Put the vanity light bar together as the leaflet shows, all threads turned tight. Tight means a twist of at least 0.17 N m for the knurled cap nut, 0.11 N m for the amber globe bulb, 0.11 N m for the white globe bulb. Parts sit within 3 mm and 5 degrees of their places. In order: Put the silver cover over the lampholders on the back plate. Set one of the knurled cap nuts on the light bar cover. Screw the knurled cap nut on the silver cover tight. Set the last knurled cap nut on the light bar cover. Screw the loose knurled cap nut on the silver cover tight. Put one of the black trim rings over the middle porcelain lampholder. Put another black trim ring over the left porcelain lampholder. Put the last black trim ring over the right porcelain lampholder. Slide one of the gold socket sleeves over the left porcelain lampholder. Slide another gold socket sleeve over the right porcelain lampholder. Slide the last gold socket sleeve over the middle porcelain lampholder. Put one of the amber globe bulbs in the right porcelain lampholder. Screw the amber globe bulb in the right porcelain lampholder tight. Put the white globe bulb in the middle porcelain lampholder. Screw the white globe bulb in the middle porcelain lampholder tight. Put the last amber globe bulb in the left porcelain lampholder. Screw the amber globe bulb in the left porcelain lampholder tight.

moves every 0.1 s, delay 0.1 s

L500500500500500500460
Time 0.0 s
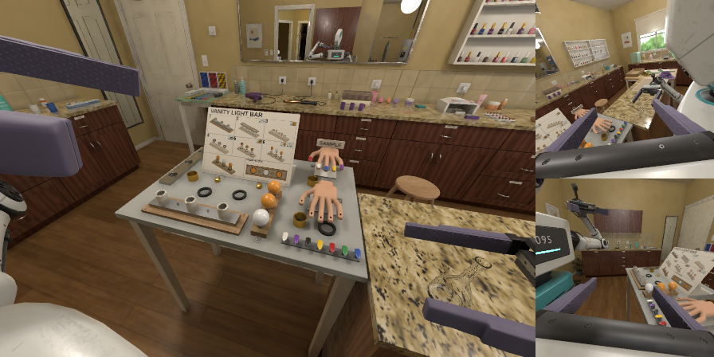C535 R550562288410517541543513589128e599600206 L473509286592527529529505404128e387551304 E528535

R499502504501500498500 L501500507500500500460
R497504510503501495500 L502500517500500500460
R496506519505502491500 L502500532500500500460
R494508526506503487500 L503500545500500500474
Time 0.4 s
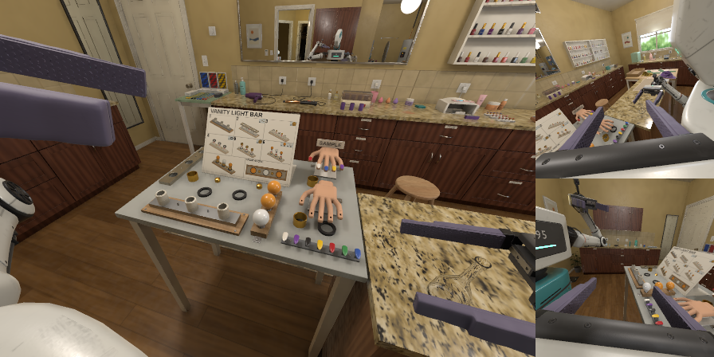C535 R549563291412521542545508589128e599600208 L474509291592527529529505404085e389553306 E528535

R493510530507504484500 L504502550499499502500
R493510531508504484500 L504506549497498504500
R493510531508503484500 L502513542494496508500
R494510532508503483500 L501522535492494512500
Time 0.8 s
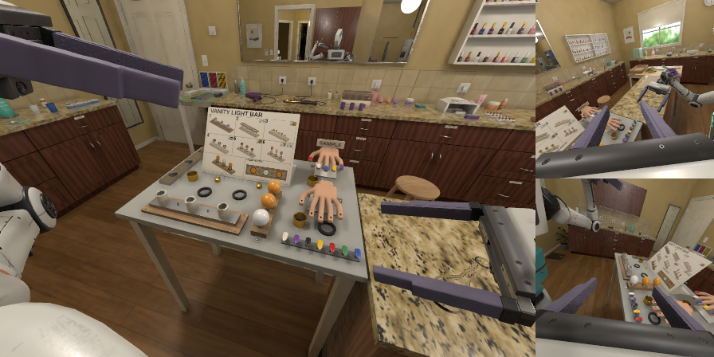C535 R546567304421536549548487587128e601596216 L476511312590532528529502404070e393560308 E528535

R494510531508503483500 L499528531491492514500
R494510530507502483500 L499531528491492514500
R494509531507502483500 L499532526491492514500
R494509531507502483500e493491522 L498532525491492514500
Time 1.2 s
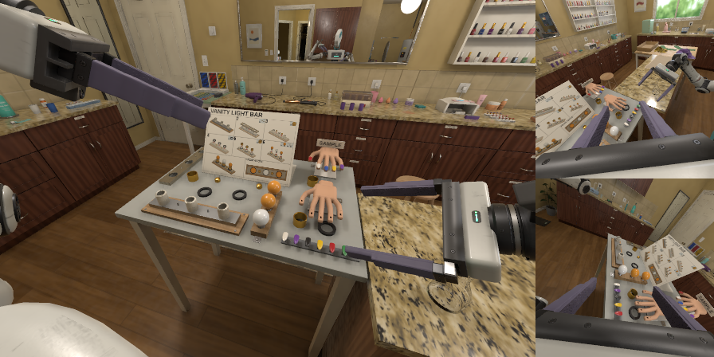C535 R543572318433549556544466583128e601591226 L476524325578554531539497408070e387553303 E528535

R494508528506502485500 L498528521493492512500e476460471
R496507523505502488500 L497524517495493509500e474445457
R497506519505501489500 L498521515495493508500e482437455
R496506521505501488500 L498521516495492509500e497444472
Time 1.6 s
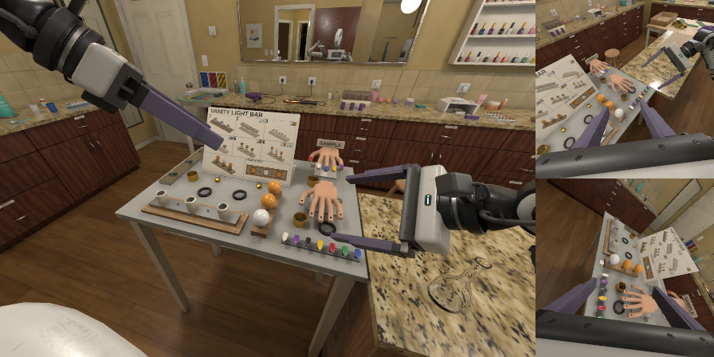C535 R541575330446557562537450578128e598587235 L475536334563570532550495414070e377535290 E528535

R495508526505502486500 L499528519495492512500e510450490
R495510530505501484500 L498532521495491513500
R495510530506501482500 L498534519495490513500
R495510530506501482500 L497535517495489513500
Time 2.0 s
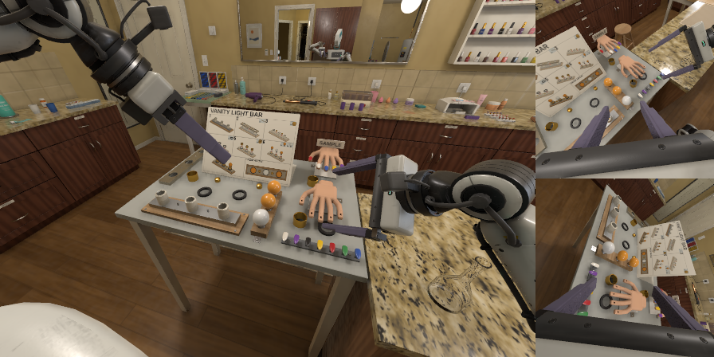C535 R539579342461563567525437573128e595583243 L474549342544583533562498421070e379511283 E528535

R495511530506501483500 L497536515496489513500
R495513529505501483500 L497535512497489513500
R495515527505501482500 L496531508497490511500
R496518523505501483500 L497525505498492509500
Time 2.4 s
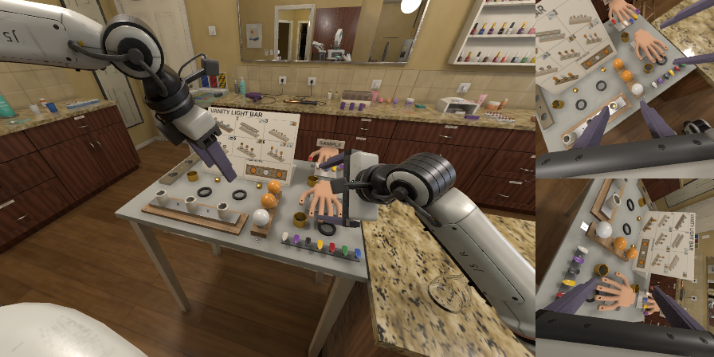C535 R537583353477565572509428568128e590577251 L473563348523591533572507431070e393494287 E528535

R498521516504501486500 L498518502499495506500e517491510
R500521508502501491500 L499510500500497504500e508499507
R499519503501500496500 L499504500e502501503
R500514500
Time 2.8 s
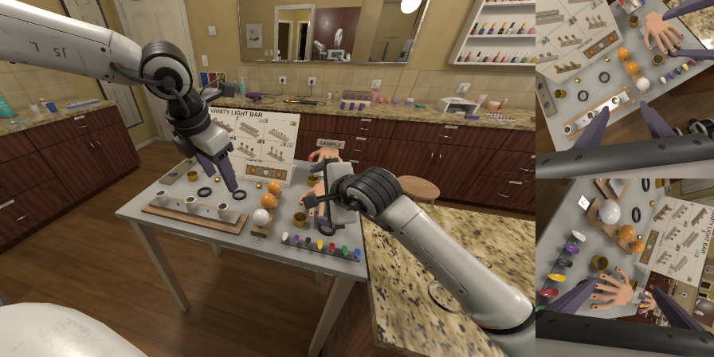C535 R536593361492564576494423564128e585576255 L472572349510594533577514438070e402489291 E528535

R501507499
hold
hold
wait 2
R501508501
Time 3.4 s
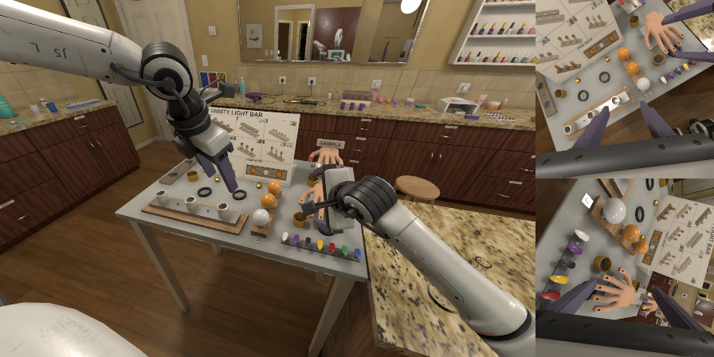C535 R536596361492564576493423564128e585578254 L472572349510594533577513438070e402489291 E528535

R501516501
R501519501
R501516502
R501515504
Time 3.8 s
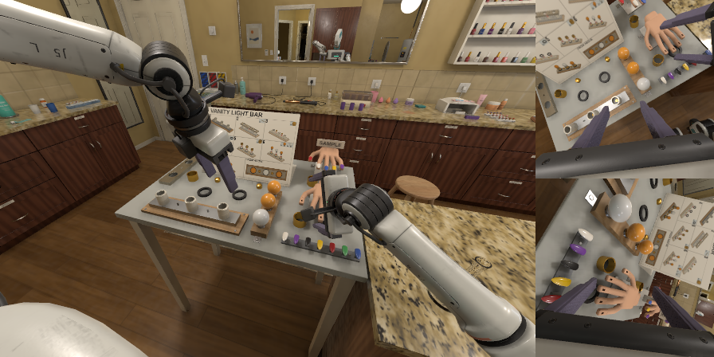C535 R536601361492564576494423564128e584580252 L472572349510594533577513438070e402489291 E528535

R500513506
R499511508
R499509509
R499508509
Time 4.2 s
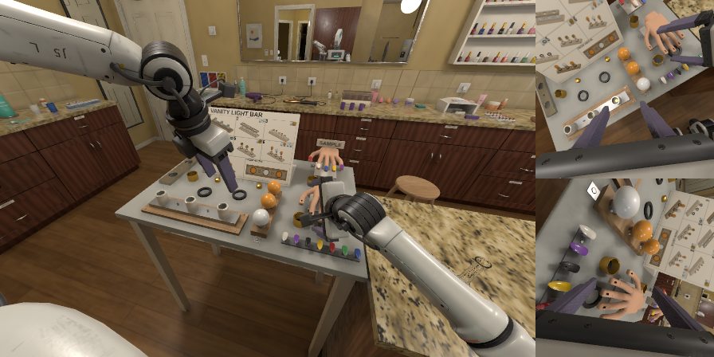C535 R537607364492564576494423564128e583582252 L472572349510594533577513438070e402489291 E528535

R500506508
R504503506
R509501503
R512500501
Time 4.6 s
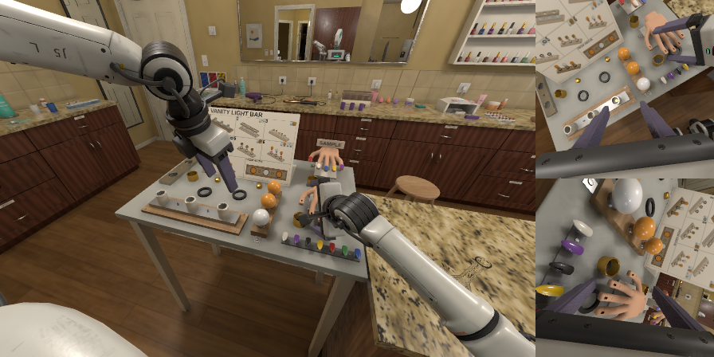C535 R537610367492564576493423564128e581582253 L472572349510594533577513438070e402489291 E528535

R513500501
R513500501e503502497
R513500501e503502497
R512500501
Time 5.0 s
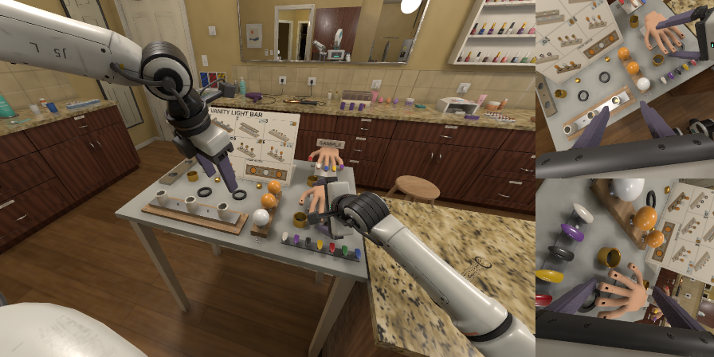C535 R542610368492564576493423564128e584582252 L472572349510594533577513438070e402489291 E528535

R512500502
R513500502
R513500501
R512500501
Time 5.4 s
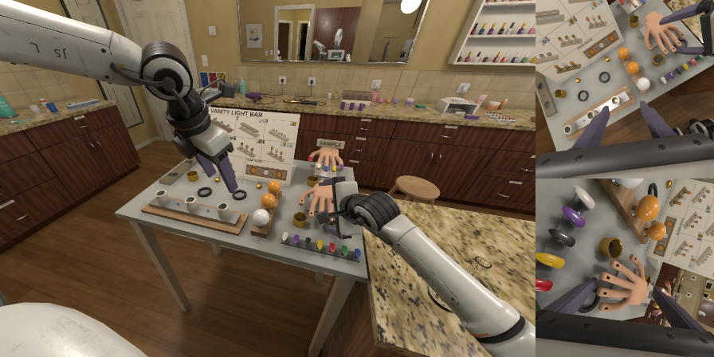C535 R548610368492564576494423564128e586581251 L472572349510594533577513438070e402489291 E528535

R512500501
R512500501
R512500501
R511500501
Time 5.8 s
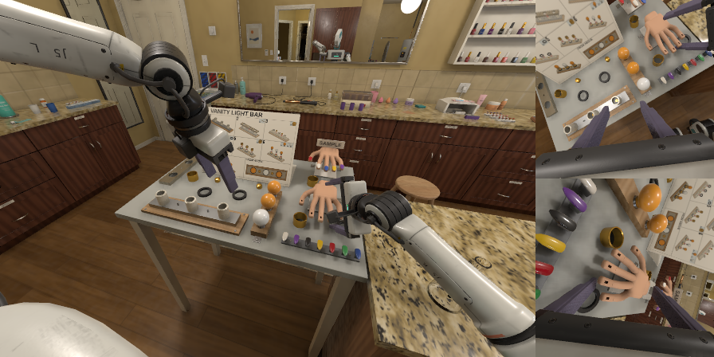C535 R553610369492564576493423564128e588580250 L472572349510594533577513438070e402489291 E528535

R510500501
R506500501
hold
hold
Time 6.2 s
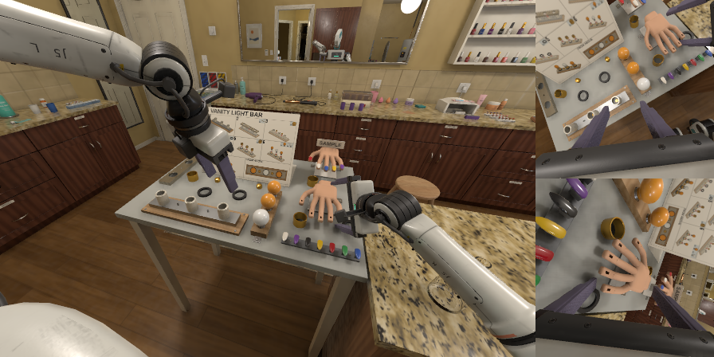C535 R557610369492564576494423564128e590580249 L472572349510594533577513438070e402489291 E528535

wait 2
R500497496
R500493491
R500492490
R499492491500501500500
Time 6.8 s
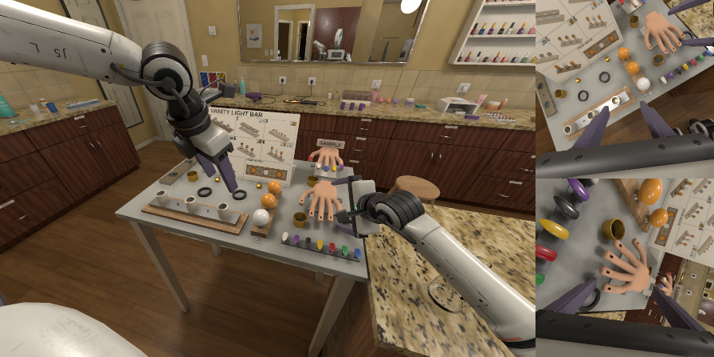C535 R558608367492564576494423564128e591580248 L472572349510594533577513438070e402489291 E528535

R500492492499501501500
R500491494499502502500
R500488496498504503500
R500484498497506504500
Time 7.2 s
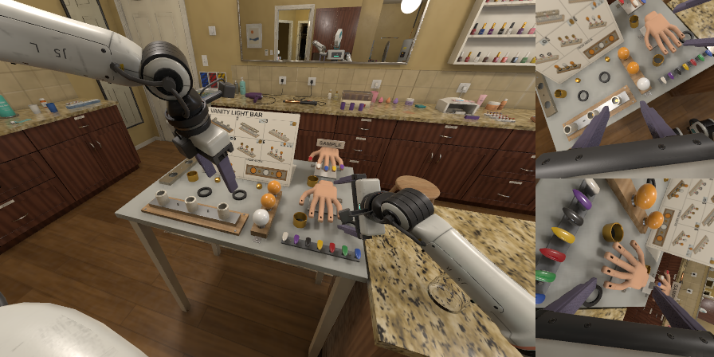C535 R557605364493565576496424565128e593580247 L472572349510594533577513438070e402489291 E528535

R500479499496507506500
R500475499495509508500
R501471499494511509500
R501468499494513509500
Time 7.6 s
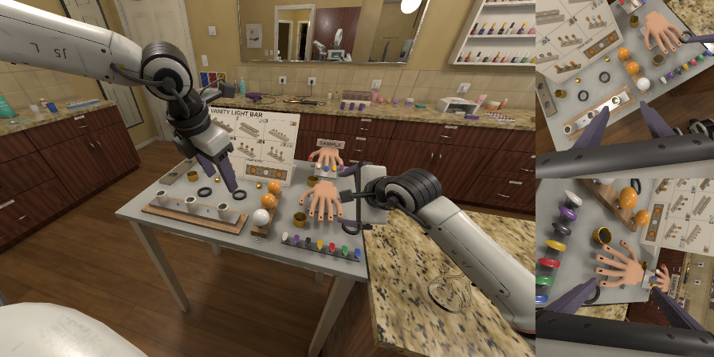C535 R557597363495568573507427568128e592575251 L472572349510594533577513438070e402489291 E528535

R503467496494514509500
R506468492494514509460e494484511
R510471486495514509460
R513475480495514509460
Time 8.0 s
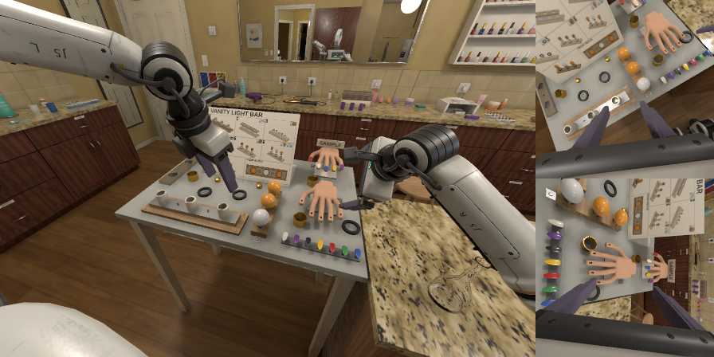C535 R559583362499574568531436570128e589567257 L472572349510594533577513438070e402489291 E528535

R517480476495515509500
R519485474495515508500e512491495
R519489472494515508460e516489492
R520492471494515507478e519488490
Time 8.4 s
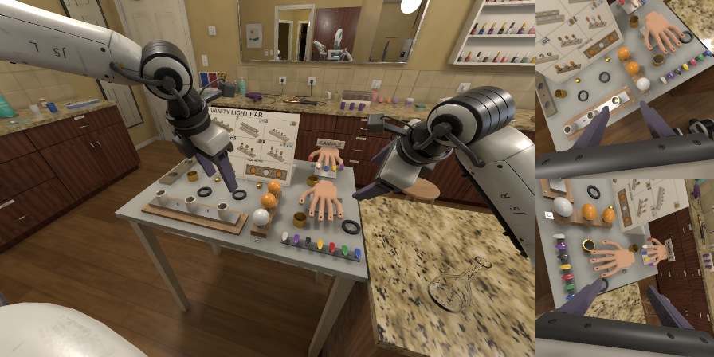C535 R566572351503579561557449564092e592563256 L472572349510594533577513438070e402489291 E528535

R521495471495515507500e522487487
R521496471495515507500e524485484
R521496470495516507500e524483482
R521498470496516507500e523483481
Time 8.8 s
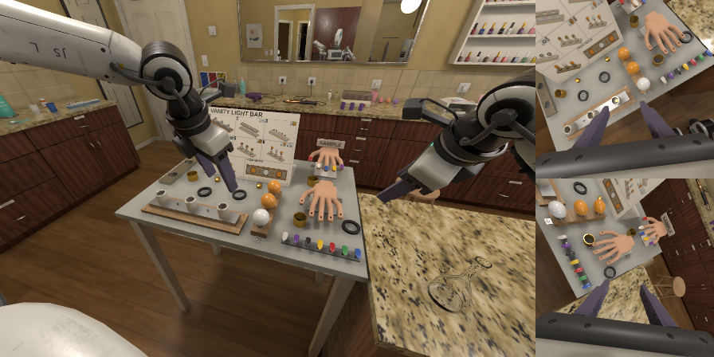C535 R575569338507584554576461551070e602557250 L472572349510594533577513438070e402489291 E528535

R521498469496516506500e522484479
R521498469496516506500e520483479
R520498470496516506500e519481478
R521498470496517505500e517480478
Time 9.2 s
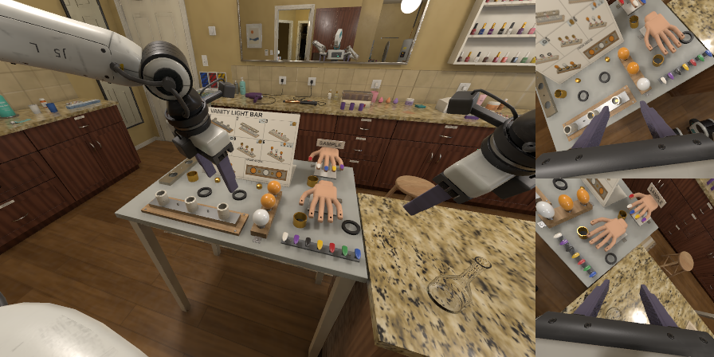C535 R584568324511588547590471532070e612550241 L472572349510594533577513438070e402489291 E528535

R521497470496517505500e517479475
R521498470497517505500e516480474
R521498470497517504500e513480473
R521497470497517504500e512480472
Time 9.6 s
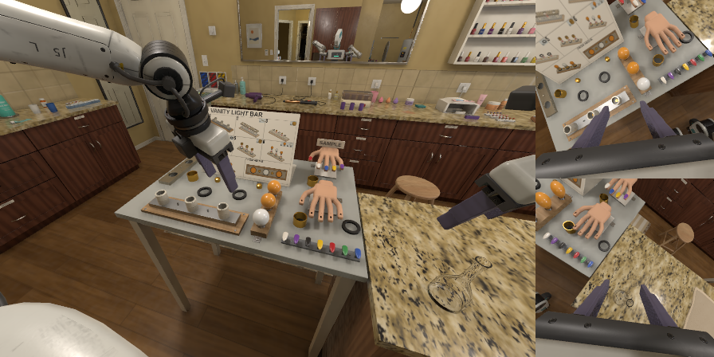C535 R593567311515591539598480509070e619542229 L472572349510594533577513438070e402489291 E528535

R520497469497517504500e509481474
R520497470497517503500e508482473
R518498473498515502500e506489477
R516498478498513502500e504492482
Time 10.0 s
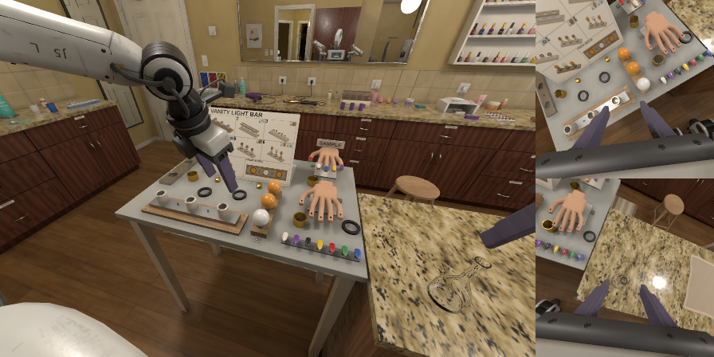C535 R602566297520593531597485483070e624533217 L472572349510594533577513438070e402489291 E528535

R512499483498509501500e502492487
R507499489499506501500e501494491
R503499495e501497494
R501500499500501500500
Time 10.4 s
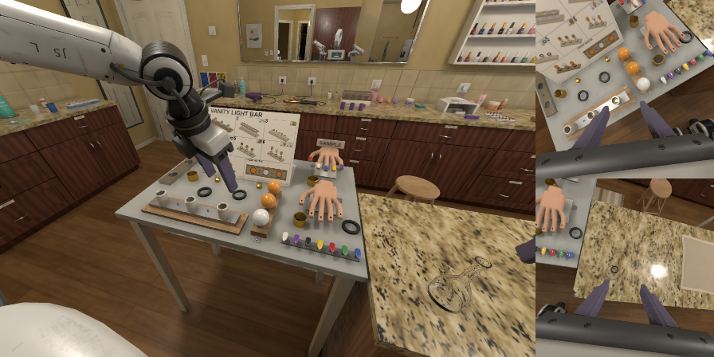C535 R607565289522594527594487469070e625530210 L472572349510594533577513438070e402489291 E528535

hold
R500500500
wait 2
B500500502
B500500507
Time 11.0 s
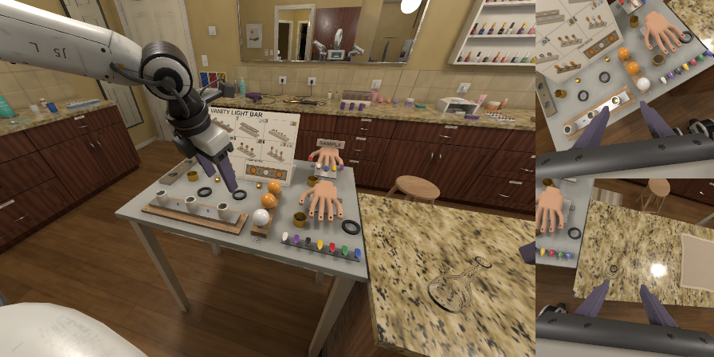C535 R607565289522594526594487468070e625530210 L472572349510594533577513438070e402489291 E528535

B499500515
B498500523
L499500500 B498500531
R499500501 B498500538
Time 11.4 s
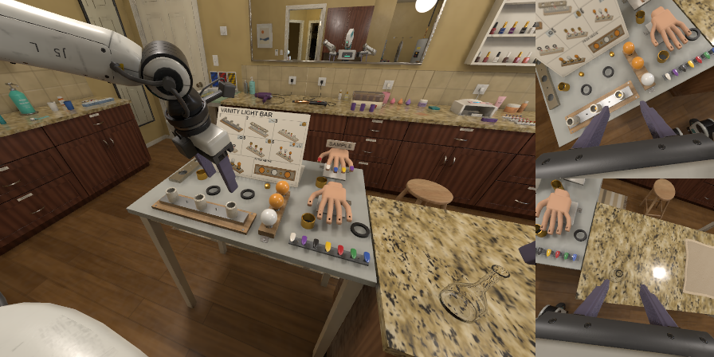C535 R607565289522594526594487468070e625530208 L472572349510594533577513438070e403489292 E528535

L499500500 B498500545
B497500552
B497500558
L499500500 B497500563
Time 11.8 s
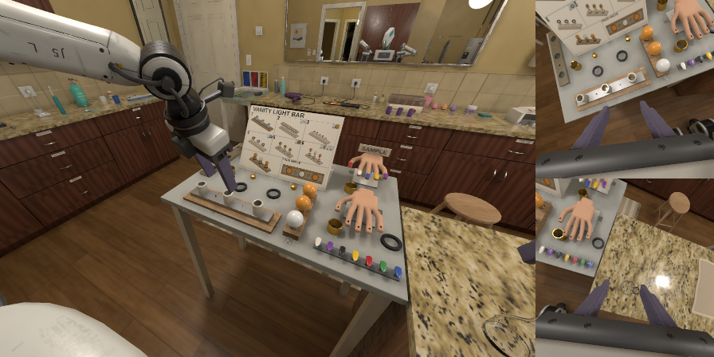C535 R607565289522594526594487468070e625530207 L471572349510594533577513438070e403489293 E528535

B496499568
R500500501 B496499572
L500500499500499500500 B496500575
B496500578
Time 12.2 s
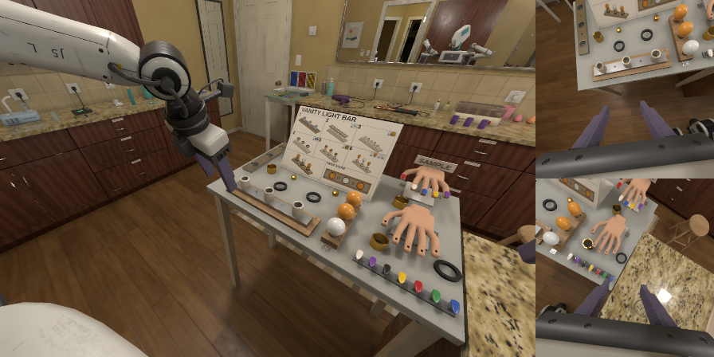C535 R607565290522594526594487468070e625530206 L471572349510594533577513438070e403490294 E528535

L499500500 B496500580
R499499500 B496500581
B495500582
B495499581
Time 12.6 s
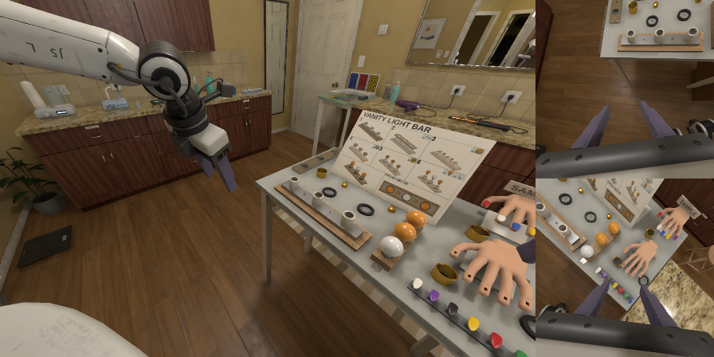C535 R607565290522594526594487468070e625530206 L471572349510594533578513438070e404489294 E528535

B496499580
B496500578
B496500575
B496500572
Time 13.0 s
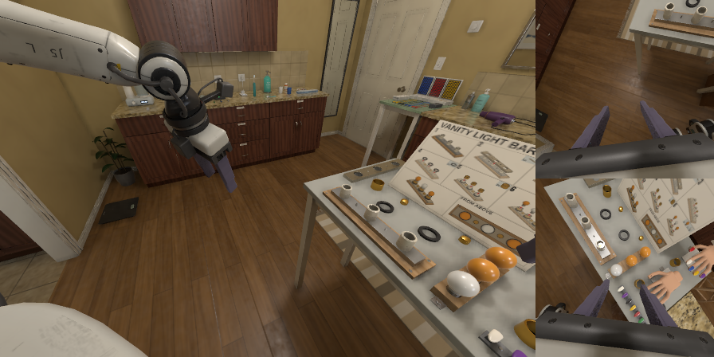C535 R607565290522594526594487468070e625530207 L471572349510594533578513438070e403489293 E528535

R500500499 B496500568
B496500563
B497500557
L501500500 B498499551
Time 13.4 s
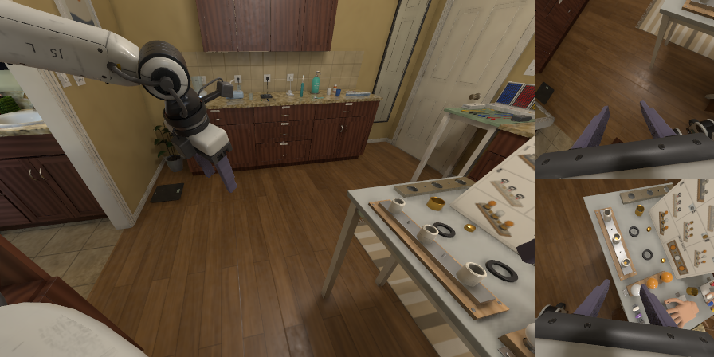C535 R607565289522594526594487468070e625530207 L471572349510594533578513438070e403489293 E528535

R501500500 B498499544
B498500538
R501500499 B498500531
B499500523
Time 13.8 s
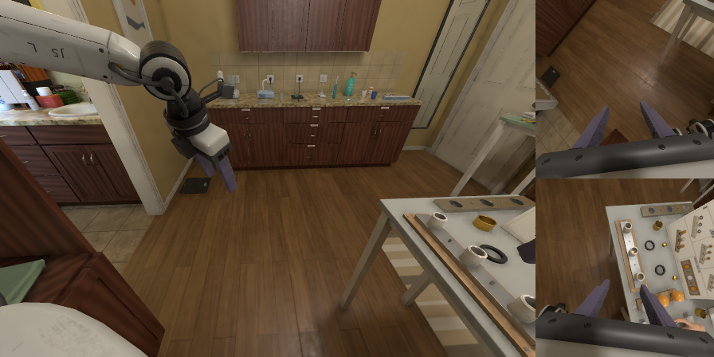C535 R607565289522594526594487468070e625530210 L471572349510594533578513438070e401489291 E528535

L501500500 B499500515
R501500499 L502500500500501500500
B503500501
B510500501
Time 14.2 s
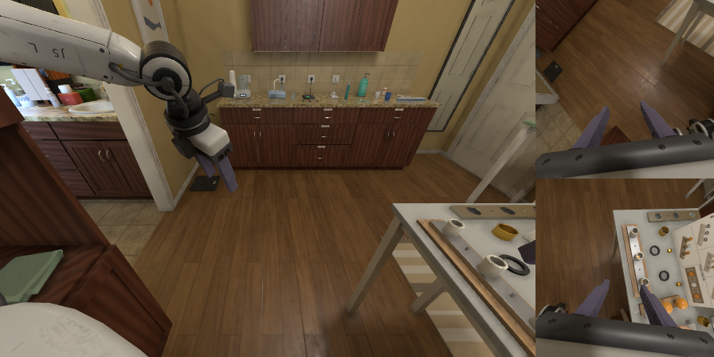C535 R607565289522594526594487468070e625530210 L472572349511594533577513438070e401489291 E528535

R501501501 B519500502
B528500502
B537500503
B545501504
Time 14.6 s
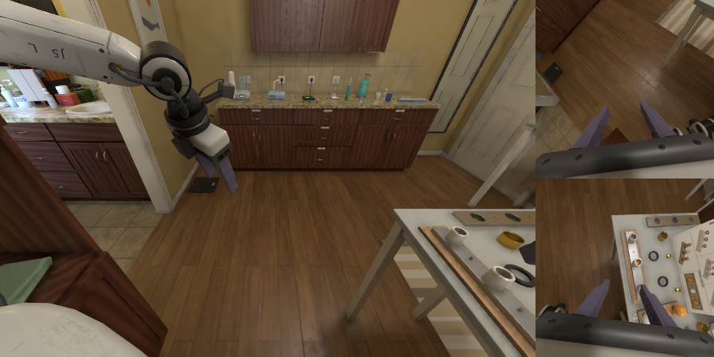C535 R608565289522594527594487468070e624530208 L472572349511594533577513438070e400489289 E528535

B551501505
B556500505
B561500505
B565500505
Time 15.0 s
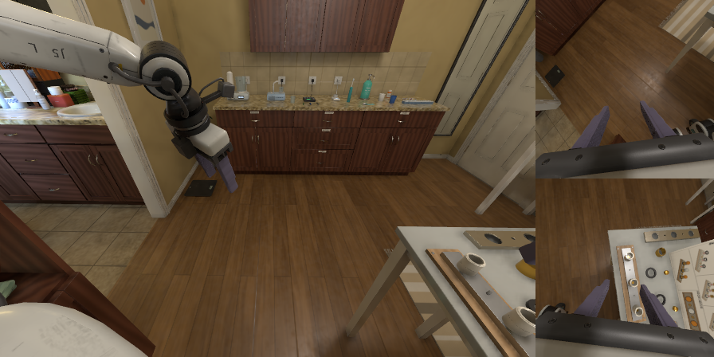C535 R608565289522594526594487468070e624530206 L472572349511594533577513438070e400489288 E528535

B567500506
B568500506
B568501506
B566501506
